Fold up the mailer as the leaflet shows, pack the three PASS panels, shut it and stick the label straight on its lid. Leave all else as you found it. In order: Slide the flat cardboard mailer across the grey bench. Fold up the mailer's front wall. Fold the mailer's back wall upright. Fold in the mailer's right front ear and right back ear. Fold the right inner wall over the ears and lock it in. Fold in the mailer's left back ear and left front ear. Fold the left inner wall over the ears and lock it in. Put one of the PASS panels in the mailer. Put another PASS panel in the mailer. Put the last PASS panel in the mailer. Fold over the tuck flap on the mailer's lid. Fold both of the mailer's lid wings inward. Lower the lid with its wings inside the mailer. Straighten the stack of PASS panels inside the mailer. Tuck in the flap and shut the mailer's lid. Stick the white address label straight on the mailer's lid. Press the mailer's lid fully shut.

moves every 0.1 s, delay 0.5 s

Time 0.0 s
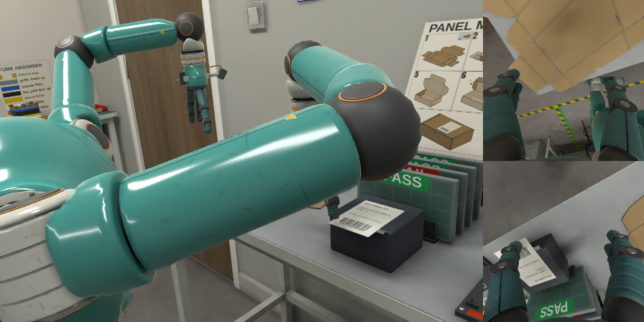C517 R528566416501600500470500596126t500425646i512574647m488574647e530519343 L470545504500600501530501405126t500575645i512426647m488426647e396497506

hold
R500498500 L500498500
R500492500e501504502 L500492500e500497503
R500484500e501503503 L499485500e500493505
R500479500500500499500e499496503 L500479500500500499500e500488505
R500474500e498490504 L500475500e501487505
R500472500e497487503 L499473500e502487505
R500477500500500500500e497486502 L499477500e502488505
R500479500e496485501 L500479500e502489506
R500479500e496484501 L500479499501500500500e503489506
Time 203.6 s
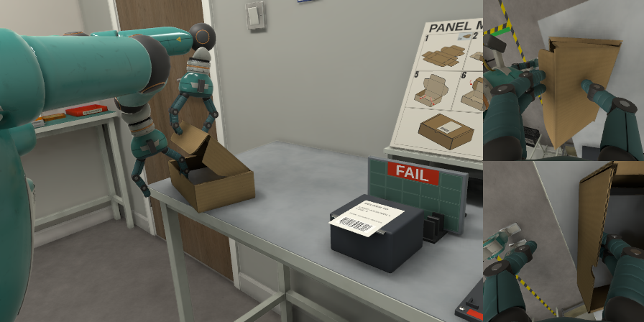C517 R445581491519598510589479540088t500449645i512554645m488554645e459502419 L463549505478597490588524541054t500536645i512465647m488465646e405495493

Ri500491504
Ri500492503m500492503 L502499503
Ri500501500m500500499
Ri500504499m500503499 Lt500502500
Rm500504498 Li500501500
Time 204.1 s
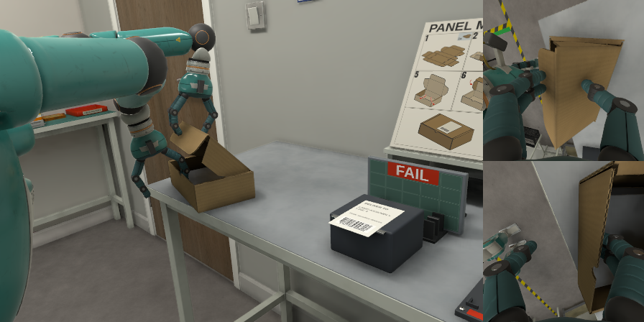C517 R445581491523597511589475538088t500449645i512554645m488554645e458502420 L463549505478597490588525540054t500536645i512465646m488465646e405496493

Rm500503499
Rt500501500i500500499m500501499 L500501500
R499501499498500503500
R497500499497500506500
R497502499497500506500
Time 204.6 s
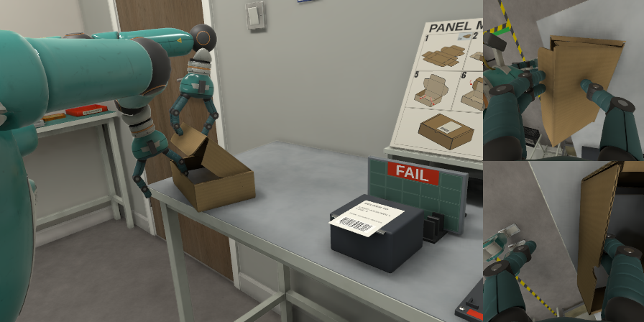C517 R445582492520597510589477539084t500448645i512549648m488549647e459503420 L464549506478597490588524540054t500536645i512465646m488464646e404496493

R499504499498500505500
R499506500498499504500
R500507500499500503500m500499501
R500507500499500503500m500498501
R500507500499500503500i500498501
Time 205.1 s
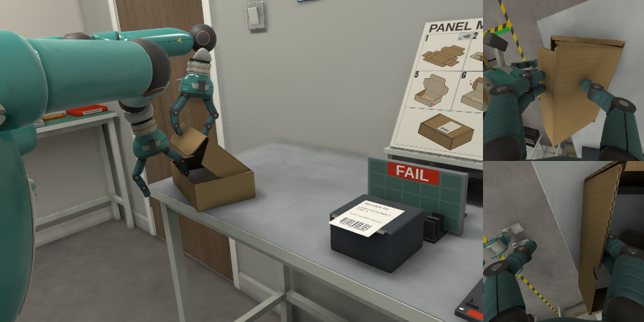C517 R445581491516598507590482539084t500449645i512550646m488550646e459504420 L464549506478597490588525540054t500536645i512465646m488465646e404496493

R500506500499500502500
R500506500499500502500 Li500500501m500502500
R500506500i500497500
R501505500499500502500m500498500 Lm500501500
Li500500499
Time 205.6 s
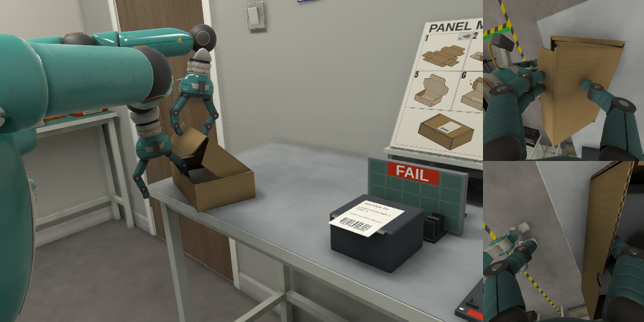C517 R445584491509599504591490540085t500449645i512551646m488551646e459507419 L463550506478597490588525540054t500536645i512465646m488465646e404496493

hold
hold
R501504499500500499500m500499501 Lm500501499
R502505498501500496500
R503505498502500495500
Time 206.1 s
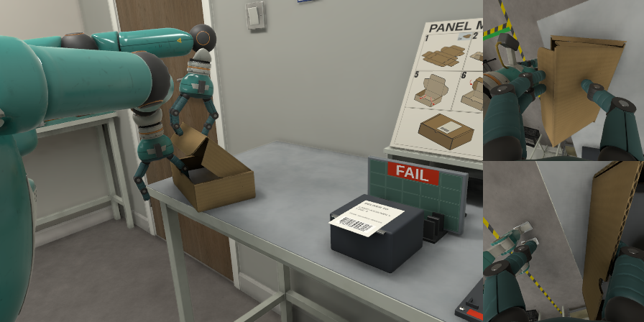C517 R445585491507600503591492540084t500449645i512550647m488550646e458508420 L463550506478597490588525540054t500536645i512465647m488465646e404496493

R504505497503500495500
R505505497503500494500
R505505497502500494500e501494499 Lt500499500
R505505497502501494500
R505505497503501494500m500502500
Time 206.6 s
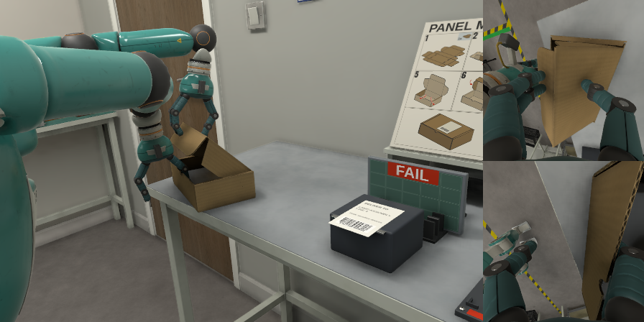C517 R445586491510599504591489540084t500449645i512550646m488549647e458508420 L463550506478597490588525540054t500536645i512465646m488465646e404496493

R504504498503501496500m500503500
R503503498 Lm500501501
Rm500504499 Li500500501
Ri500500501 Li500501501
Rm500504500 Lm500502500
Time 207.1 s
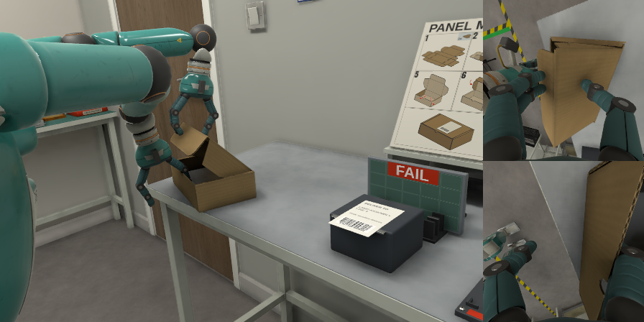C517 R447587491521597509589477540082t500449645i512549647m488547647e459506419 L463549506478597490588524541054t500536645i512465646m488465646e404495493

Ri500500501m500504500 Li500501500
Rm500504500
hold
hold
R503503499501500498500m500504500
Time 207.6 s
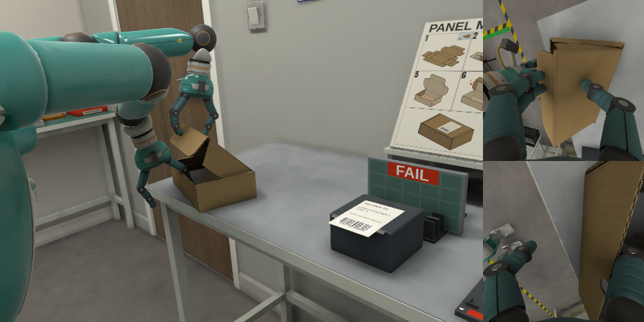C517 R447588490525596511588473539083t500449645i512550647m488549646e459505419 L463550506478597490588525541054t500536645i512465646m488465646e404496493

R504503499502500496500i500500499
R504503499502500496500
R505504500502500496500
R505504500502500495500
R505504500503500495500m500505500
Rm500506500
R504502500501501499500i500501501
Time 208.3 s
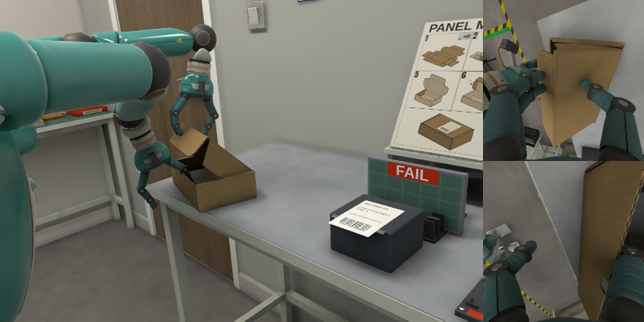C517 R448588491528595513587469539083t500449645i512550646m488549646e459505420 L463550506478597490588525541054t500536645i512465646m488465646e404496493

hold
Rm500507500 Lm500501499
hold
hold
R499496498499500503500m500507500 L502499500
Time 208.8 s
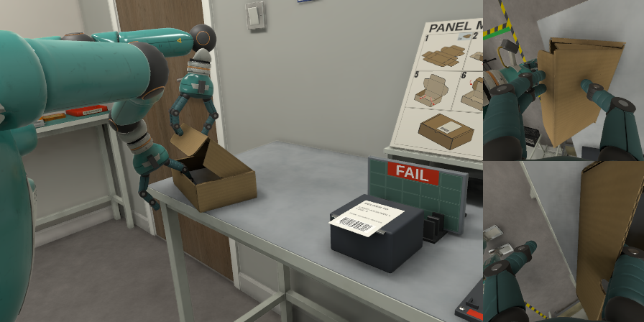C517 R449589491534593516584463539083t500449645i512549646m488548646e458504420 L463550506478597490588525541053t500536645i512465646m488465646e404496493

R495489498498500506500i500502500 L503499500m500501500
R496484499 L503498500500501500500
R500483500501500498500i500500499m500499500 L503498500
R501487502504500492500i500499500m500496500
R500491504506500486500m500495500
R499494505509500478500e474489511
R497494506511500474500 Lm500501501
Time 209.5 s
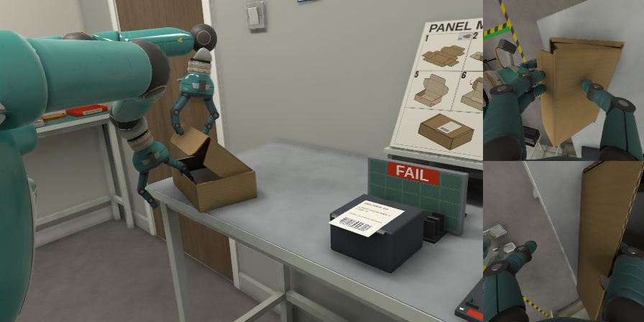C517 R447586490529595513586468539087t500449645i512551647m488554647e459502419 L464549506477597490588525540054t500536645i512465646m488465646e405495492

R489490504
R480487500500499499500
R479481496494493511500
R481479494492486517500 Lm500502500
R489485496495489512500 Li500502500
